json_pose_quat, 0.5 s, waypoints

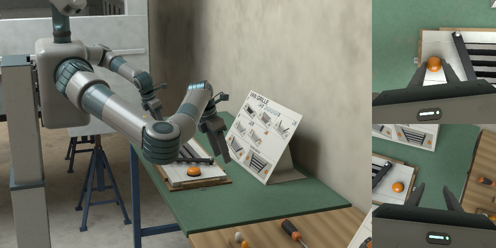R 550 -339 157, 34 5 -94, 14 -99 0, 61. L 503 335 47, 32 6 -94, 18 -98 0, 50. Base. Camera -61 -1851 816, 29 90 -32, 95 -30 -1
{"right": {"position": [0.550, -0.339, 0.157], "rotation": [0.012, -0.982, -0.069, -0.173], "gripper": 0.061}, "left": {"position": [0.503, 0.335, 0.047], "rotation": [0.017, -0.982, -0.088, -0.167], "gripper": 0.050}, "base": [0.000, 0.000, 0.000]}

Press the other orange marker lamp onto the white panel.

{"right": {"position": [0.549, -0.339, 0.157]}, "left": {"position": [0.502, 0.334, 0.038], "rotation": [0.017, -0.982, -0.088, -0.166], "gripper": 0.040}}
